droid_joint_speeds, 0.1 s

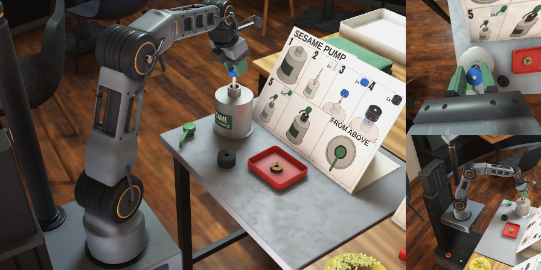R joints -26 13 90 -9 56 -158, 532 200 209, 38 5 -92, 13 -99 0, 31. Torso joints 343. Base. Camera -174 -798 885, 41 69 -60, 86 -52 -1

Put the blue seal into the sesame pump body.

[-0.01, 0.05, 0.16, -0.03, -0.21, 0.05, 1.00, 0.000, 0.000, 0.000, 0.00]
